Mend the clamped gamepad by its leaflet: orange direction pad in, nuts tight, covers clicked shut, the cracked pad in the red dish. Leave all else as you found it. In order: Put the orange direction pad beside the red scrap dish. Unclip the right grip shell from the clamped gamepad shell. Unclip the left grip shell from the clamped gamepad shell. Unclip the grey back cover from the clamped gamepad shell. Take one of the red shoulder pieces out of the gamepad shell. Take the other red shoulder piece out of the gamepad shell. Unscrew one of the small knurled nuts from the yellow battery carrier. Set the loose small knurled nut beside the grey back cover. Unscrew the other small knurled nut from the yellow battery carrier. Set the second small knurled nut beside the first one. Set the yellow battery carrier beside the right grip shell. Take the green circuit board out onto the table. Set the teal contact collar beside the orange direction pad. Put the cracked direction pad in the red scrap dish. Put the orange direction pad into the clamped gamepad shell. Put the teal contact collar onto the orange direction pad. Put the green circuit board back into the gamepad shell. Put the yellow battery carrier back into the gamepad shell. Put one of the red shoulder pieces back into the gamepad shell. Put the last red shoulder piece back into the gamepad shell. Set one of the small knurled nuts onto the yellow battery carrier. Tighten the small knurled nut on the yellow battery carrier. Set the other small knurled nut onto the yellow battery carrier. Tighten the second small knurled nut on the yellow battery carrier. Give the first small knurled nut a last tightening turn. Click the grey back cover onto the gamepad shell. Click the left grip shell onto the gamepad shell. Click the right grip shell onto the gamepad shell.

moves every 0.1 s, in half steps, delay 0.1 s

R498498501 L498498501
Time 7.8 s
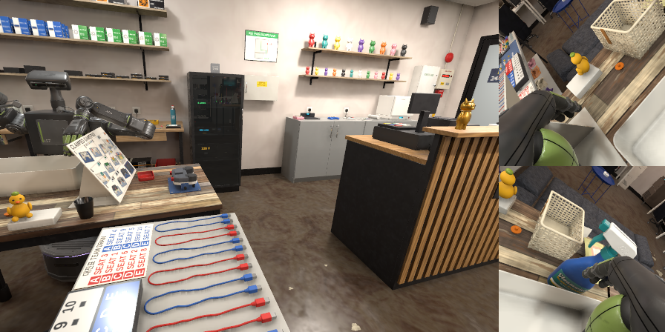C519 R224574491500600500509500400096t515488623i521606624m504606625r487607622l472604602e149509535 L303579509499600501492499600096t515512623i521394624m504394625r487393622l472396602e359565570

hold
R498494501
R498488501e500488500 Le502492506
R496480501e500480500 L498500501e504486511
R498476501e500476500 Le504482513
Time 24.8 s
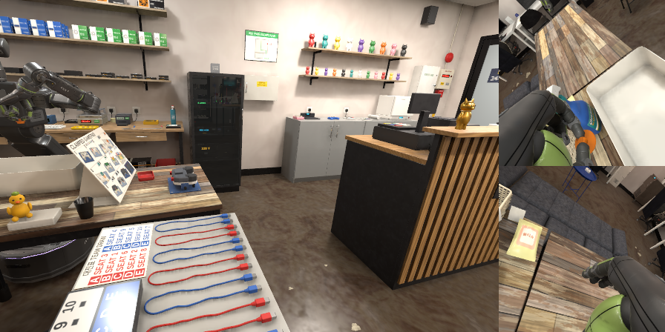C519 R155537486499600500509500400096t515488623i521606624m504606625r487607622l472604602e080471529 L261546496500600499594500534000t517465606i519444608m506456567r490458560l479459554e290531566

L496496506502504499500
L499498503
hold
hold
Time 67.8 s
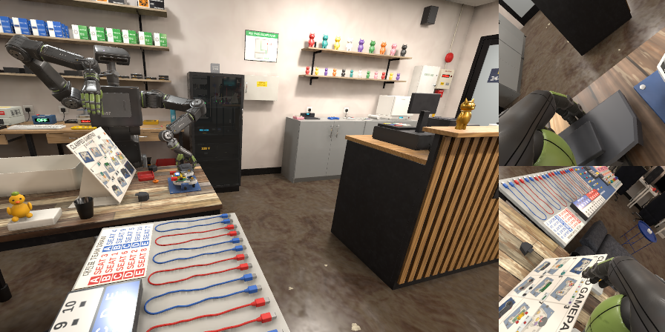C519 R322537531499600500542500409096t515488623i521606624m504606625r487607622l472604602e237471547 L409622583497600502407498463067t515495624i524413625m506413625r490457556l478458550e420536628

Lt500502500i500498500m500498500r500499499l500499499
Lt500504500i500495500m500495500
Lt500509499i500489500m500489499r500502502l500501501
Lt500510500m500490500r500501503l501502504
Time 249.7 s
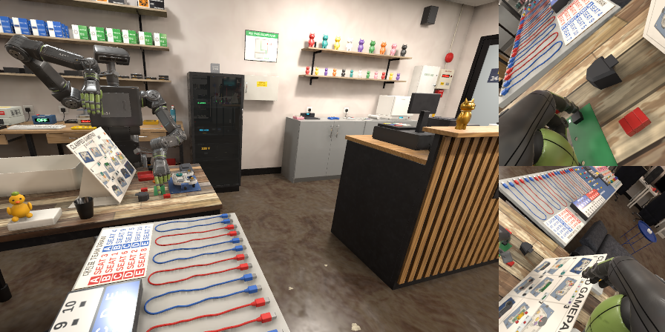C519 R322537531499600500542500409096t515488623i521606624m504606625r487607622l472604602e237471547 L395625513500600501463499593073t515512623i516394624m506455562r490458556l478459551e390582611

hold
Lt501498501
Li500501501
hold
Li500502501
hold
Lt500497501
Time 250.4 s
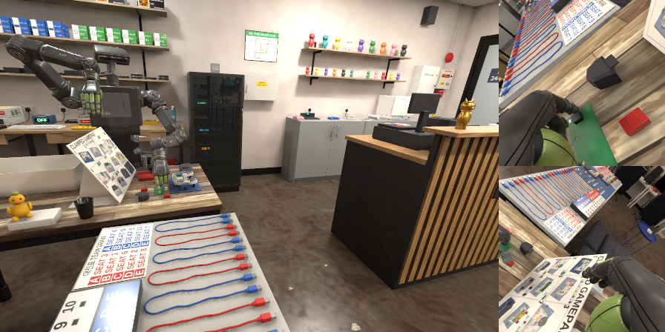C519 R322537531499600500542500409096t515488623i521606624m504606625r487607622l472604602e237471547 L395625513500600501463499593073t515512623i516394624m506455562r490458556l478459551e390582611

L500496500
L500490500
L500484500
L498486501
hold
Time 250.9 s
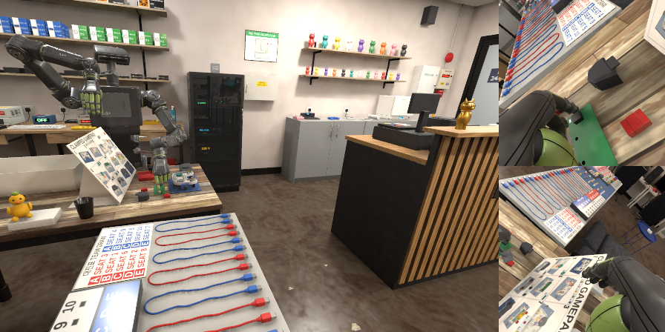C519 R322537531499600500542500409096t515488623i521606624m504606625r487607622l472604602e237471547 L395624513500600501463499593072t515511623i516394624m506455562r490458556l478459551e390581611

Li500502501
hold
hold
L500502500
L500506500
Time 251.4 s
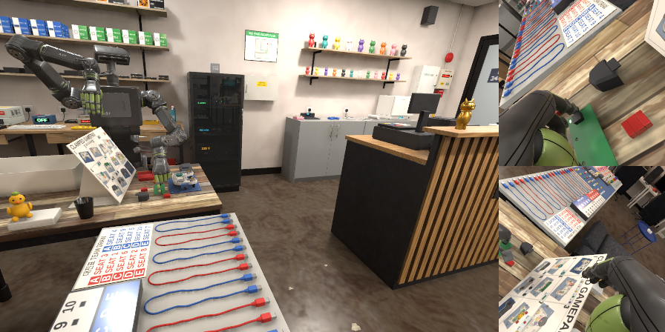C519 R322537531499600500542500409096t515488623i521606624m504606625r487607622l472604602e237471547 L395623513500600500463499593072t515512623i516395624m506455562r490458556l478459551e391581611

L498508501
L496506501
L498502501
Lt500496501
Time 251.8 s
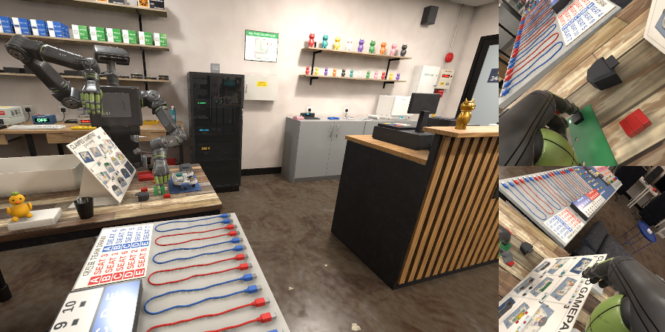C519 R322537531499600500542500409096t515488623i521606624m504606625r487607622l472604602e237471547 L395625512500600500463500593072t515512623i516395624m506455562r490458556l478459551e390582611

L499500503
Li499503501m500502512r500502510l501502508
Lt500492502i499508502m500502510r500502508l501502507
Lt501487503i500514503m500501505r500501504l501501503
Lt500484504i500516504m500500497r500500497l500500498
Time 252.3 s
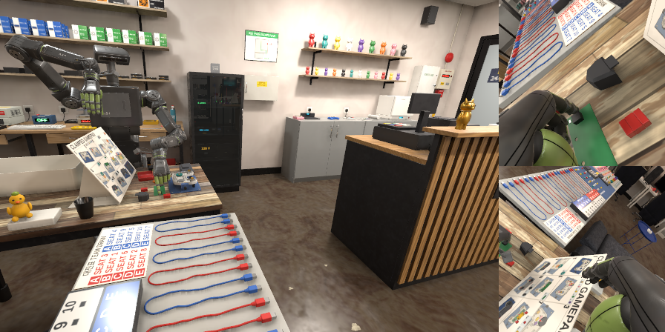C519 R322537531499600500542500409096t515488623i521606624m504606625r487607622l472604602e237471547 L395625512500600500463500593070t515511623i515395624m506457571r490460563l479461557e390582611

Lt500488503i500511503m500500498r500500498l500500498
Lt500496501i500503501m500500501r500500501l500500501
Lt500501499i500498499m500500503r500500502
Lt500503499i500496499r500500502
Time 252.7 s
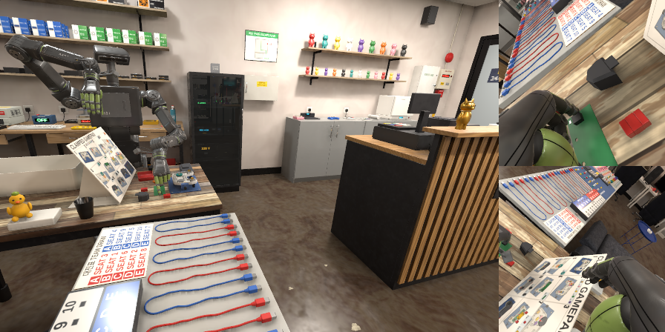C519 R322537531499600500542500409096t515488623i521606624m504606625r487607622l472604602e237471547 L395625512500600500463500593070t515511623i515397624m506457569r490460562l479460556e390582611

Lt500504499i500495498l500500501
hold
hold
Li500496499
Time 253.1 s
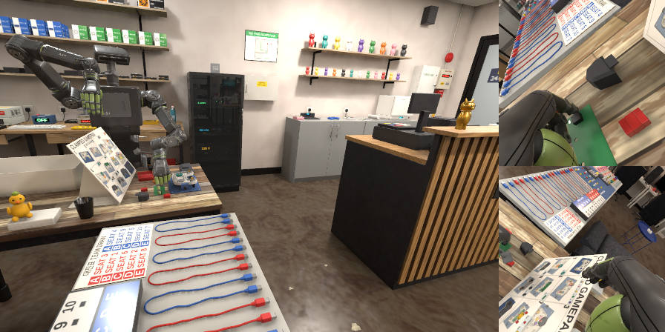C519 R322537531499600500542500409096t515488623i521606624m504606625r487607622l472604602e237471547 L395625513500600500463500593076t515516622i515394624m506457572r490460564l478460558e390582611

Li500495498
L500490500
L498482501t500498501i500501501m500500501r500500501l501500501
L498482501i500503501m500500502r500500502
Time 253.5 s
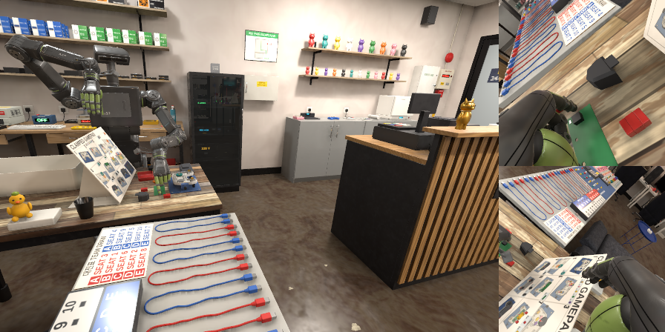C519 R322537531499600500542500409096t515488623i521606624m504606625r487607622l472604602e237471547 L395625512500600501463499593078t515516622i515390622m506457572r490460564l478460558e390582611

Lt500497501i500504502l500500501
Ll500500501
Lr500500501
L499496503
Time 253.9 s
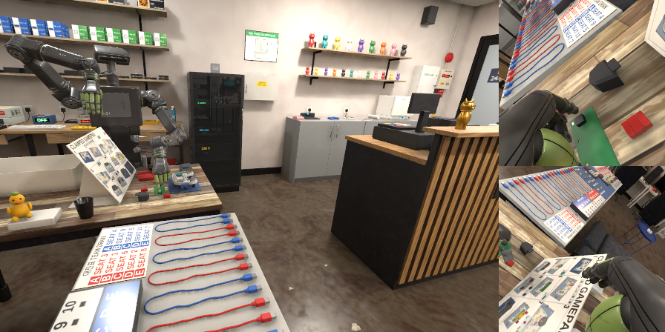C519 R322537531499600500542500409096t515488623i521606624m504606625r487607622l472604602e237471547 L395623512500600500463500593073t515513623i515394624m506457574r490460565l479461559e390581611

L499482503
L501468502t500492502i500510502
L501458504500504500500t500486502i500517502
L503460509500508500500t500485501i500516501
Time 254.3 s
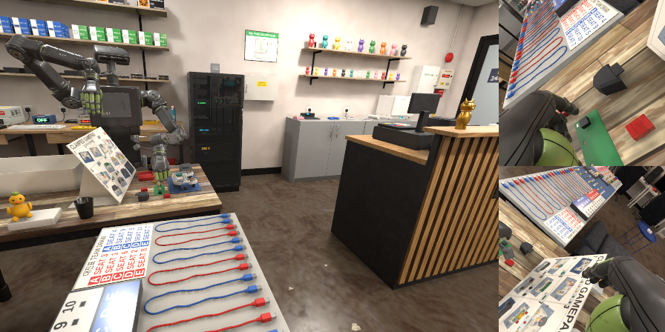C519 R322537531499600500542500409096t515488623i521606624m504606625r487607622l472604602e237471547 L395619513500600500463499593066t515509624i515400625m506457574r490460566l479461559e391581611

L507464515500512500500i500512500
L511470521500516500500i500511500
L513476525500520500500i500512500
L513482527500522500500t500499498i500510500
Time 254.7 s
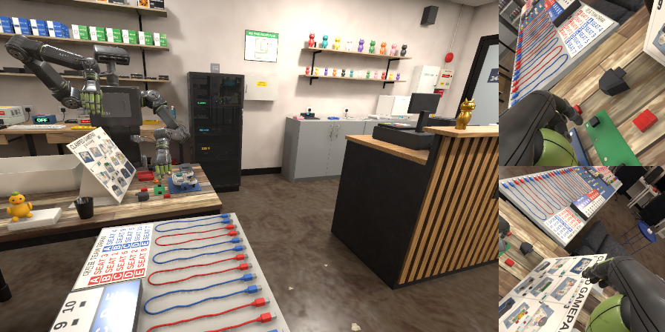C519 R322537531499600500542500409096t515488623i521606624m504606625r487607622l472604602e237471547 L397612516500600500473500596043t515495626i515418626m506457574r490460566l479461559e395578613

L513486527500522500500t500491500i500505500
L513488527502522499500t500488500i500503500
L513490527502522499500t500489500
L515492526500522500500t500501500i500502500
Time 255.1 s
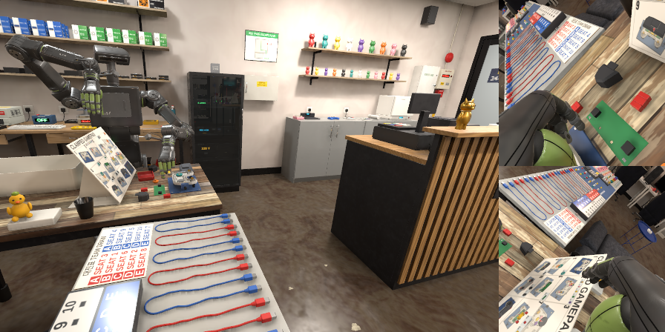C519 R322537531499600500542500409096t515488623i521606624m504606625r487607622l472604602e237471547 L400609522500600501489499599031t515487625i515425625m506457574r490460566l479461559e400576619

L516496528500522500500t500498499i500506499r500500499l500500499
L514496529500522500500t500496500i500500499r500501500l500501500
L514496529500522500500i500504499r500500499
L514496529500522500500i500497500r500500501l500500501
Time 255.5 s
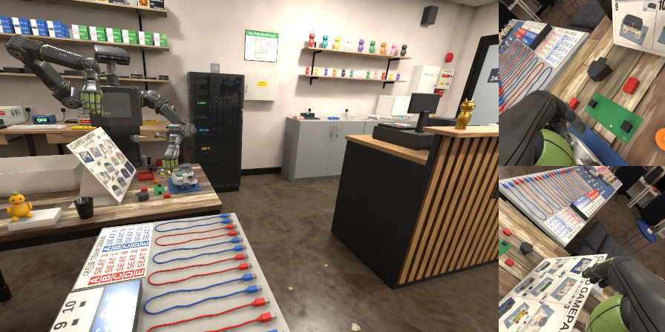C519 R322537531499600500542500409096t515488623i521606624m504606625r487607622l472604602e237471547 L404609528501600500506500600026t515483624i515428625m506457574r490460566l479461559e404574624

L514496529502522499500t500496499i500503500r500499500
L513496527502522499500t500499500i500497501r500500501
L513496527501522502500
L514498529501522502500t500502500
